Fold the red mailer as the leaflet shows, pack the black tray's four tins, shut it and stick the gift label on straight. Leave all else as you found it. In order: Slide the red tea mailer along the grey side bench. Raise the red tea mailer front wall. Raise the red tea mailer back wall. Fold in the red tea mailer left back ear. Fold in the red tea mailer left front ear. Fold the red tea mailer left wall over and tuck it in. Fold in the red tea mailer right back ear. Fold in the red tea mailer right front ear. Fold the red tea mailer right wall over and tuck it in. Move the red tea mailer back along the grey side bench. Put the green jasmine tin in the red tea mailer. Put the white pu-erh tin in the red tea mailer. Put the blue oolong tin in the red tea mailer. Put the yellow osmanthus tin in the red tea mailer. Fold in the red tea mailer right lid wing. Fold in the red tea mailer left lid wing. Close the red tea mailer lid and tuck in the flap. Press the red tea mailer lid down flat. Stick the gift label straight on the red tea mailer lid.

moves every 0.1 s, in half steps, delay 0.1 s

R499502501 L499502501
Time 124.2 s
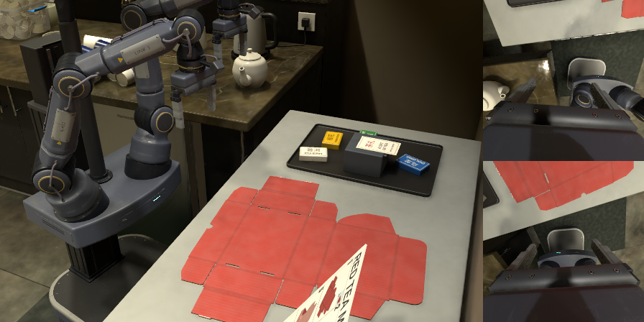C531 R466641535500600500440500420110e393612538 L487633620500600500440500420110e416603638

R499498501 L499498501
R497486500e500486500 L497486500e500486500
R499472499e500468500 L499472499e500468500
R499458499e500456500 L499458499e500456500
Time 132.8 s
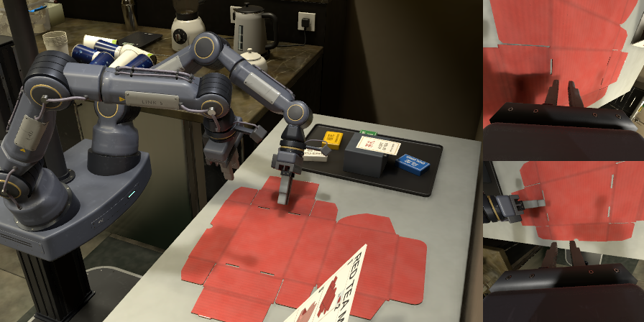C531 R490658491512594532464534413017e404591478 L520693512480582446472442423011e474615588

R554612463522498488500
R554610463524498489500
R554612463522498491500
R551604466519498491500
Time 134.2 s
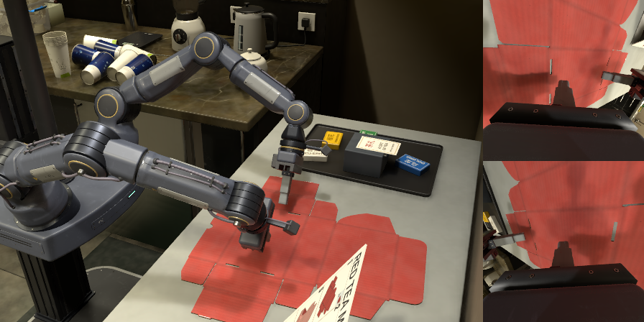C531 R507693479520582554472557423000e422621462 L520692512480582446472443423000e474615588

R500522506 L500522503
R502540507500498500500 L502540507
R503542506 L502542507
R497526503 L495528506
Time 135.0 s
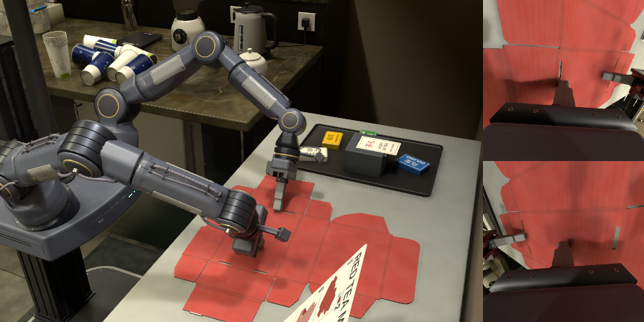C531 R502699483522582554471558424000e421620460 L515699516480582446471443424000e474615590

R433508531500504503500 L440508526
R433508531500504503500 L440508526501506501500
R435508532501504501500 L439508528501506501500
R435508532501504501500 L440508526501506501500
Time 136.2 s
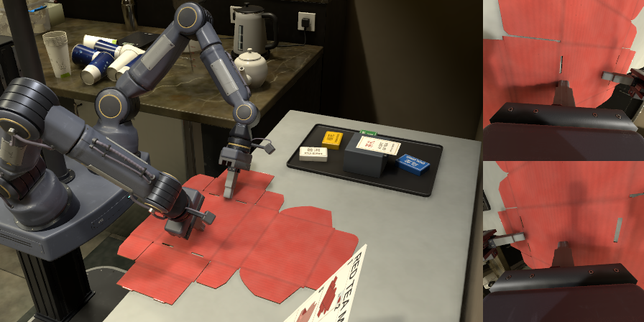C531 R466699499526582551464557427000e397597458 L482699531475582448464442427000e461599606

hold
hold
R497514503 L469480507503508494500
R499520501 L444456513505518486500
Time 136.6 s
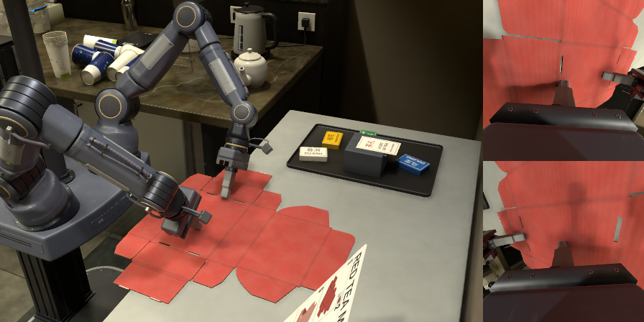C531 R465699499526582551463557427000e396596458 L481699531475582449463443427000e461599607

R500520500 L432460505509532473500
R500520500 L436484495514546461500
L436496490517554456500
L436500490515556454500
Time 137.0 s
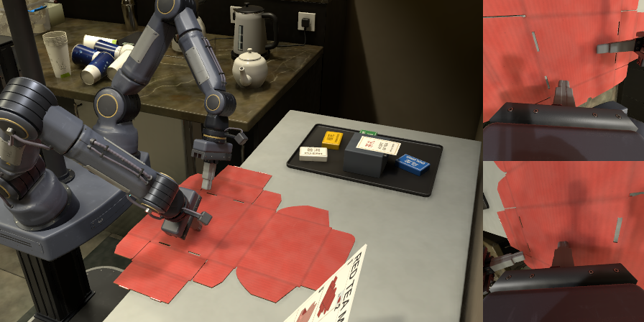C531 R465700499526582551463558427000e397597458 L467693532482591462433460437000e450589605

L437502491515554454500
L436500490515552454500
L437500488515554454500
L439502489515554454500
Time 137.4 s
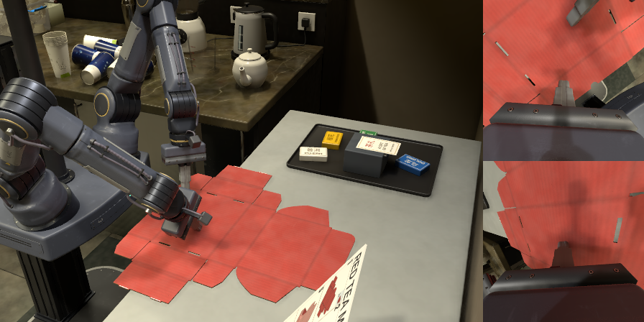C531 R465700499526582552463558427000e397597458 L453692530502597476406494467000e439581598

L439500489514552456500
L437500488515554454500
L437502488515556454500
L439504487514552456500
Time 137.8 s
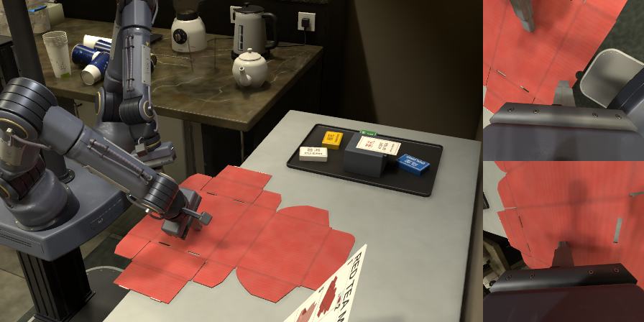C531 R465700499526582552463558427000e397597458 L440692527526595481404528507000e427576588

L443520482513546460500e452500422
L452540478510536469500
L472560471505522483500
L493564469
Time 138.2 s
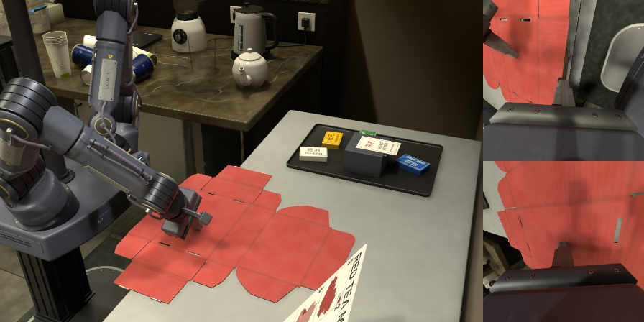C531 R465700499526582552463558427000e397597458 L429698523544587478422549538000e416576572

L523540469
L541502473500500500500
L546462477
L547434476
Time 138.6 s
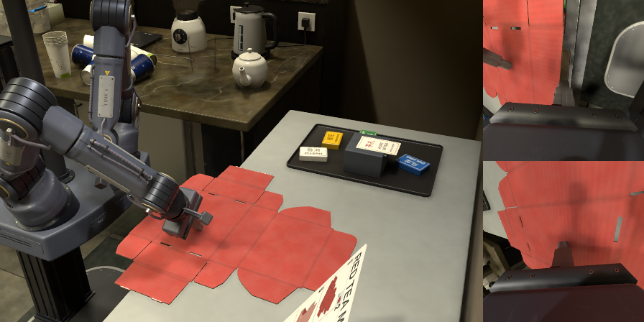C531 R466699499528582551464558427000e397597458 L433703518544587478422549539000e416581559

L560430471
R486524512 L572442463
L581470460
L579492462
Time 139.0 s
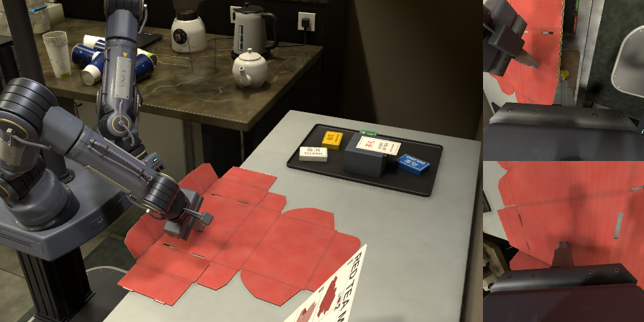C531 R467700498528582550464558427000e397597458 L446689511544587478423550539000e423578573

L568512468
L547522478
L526516489
L511508497
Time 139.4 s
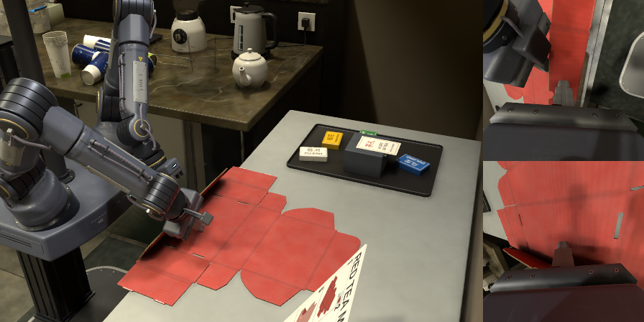C531 R467700498528582550464558427000e397597458 L456692506544587478423550539000e428580569

L504502501
hold
L497498506
L467488521500500500500
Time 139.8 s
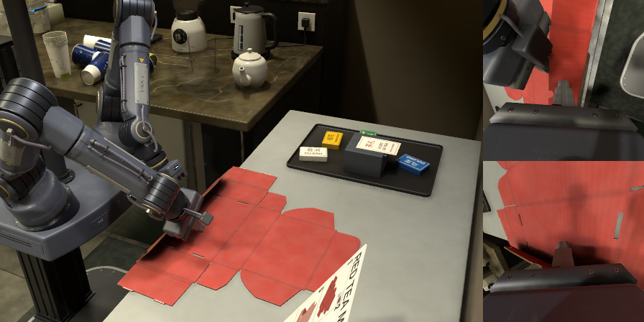C531 R467700498528582550464558427000e397597458 L456692506545587477423550539000e428581568

L440472535500500500540
L453444527500502503540
R487516505 L492424509506500508540
R484492477 L535440486515498525540
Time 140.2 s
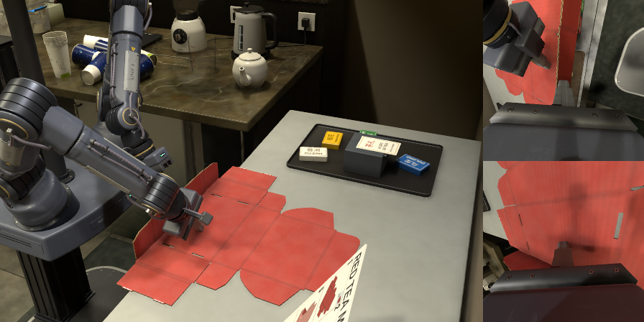C531 R466700498528582551464558427000e397597458 L448683510543587477422549540000e424577576

R477468446502500504540 L560472471524500544540
R483452427506506508540 L572502463526500554540
R488450428512512517540 L570520466525500553540
R496460434521522530540 L550550476518502539540
